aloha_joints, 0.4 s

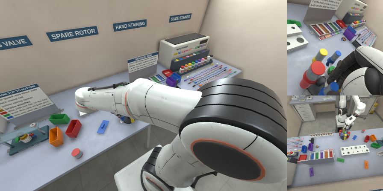R joints -25 -14 134 -65 82 91, 431 17 150, 3 -2 -100, 34 -94 3, 13, tips 20 48 176, 34 82 179, 8 82 177, -14 62 79, -32 60 72. Torso joints 433. Base. Head -32 45. Camera 10 114 702, 60 -37 -70, -52 -85 0
[-0.438, -0.244, 2.335, -1.141, 1.429, 1.582, 0.09, 0.020, 0.048, 0.176, 0.034, 0.082, 0.179, 0.008, 0.082, 0.177, -0.014, 0.062, 0.079, -0.032, 0.060, 0.072, 0.433, 0.000, 0.000, 0.000, -0.551, 0.781]

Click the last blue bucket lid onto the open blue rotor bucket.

[-0.439, -0.244, 2.331, -1.140, 1.433, 1.576, 0.11, 0.020, 0.046, 0.177, 0.034, 0.084, 0.179, 0.008, 0.083, 0.177, -0.015, 0.061, 0.079, -0.031, 0.060, 0.072, 0.433, 0.000, 0.000, 0.000, -0.551, 0.781]
